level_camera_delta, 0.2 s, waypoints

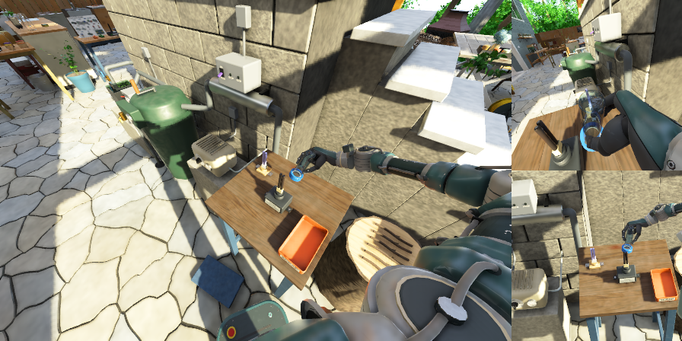R 189 515 477, -73 67 -14, -27 -10 96, 32, tips 15 20 124, 23 67 125, 7 66 126, -10 42 56, -22 42 51. Base. Camera 688, 0 75 66, 100 0 0

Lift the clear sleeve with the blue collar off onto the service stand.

R511549507495539486486t502519496i499493498m500491497r500500500l500500500 B500500500
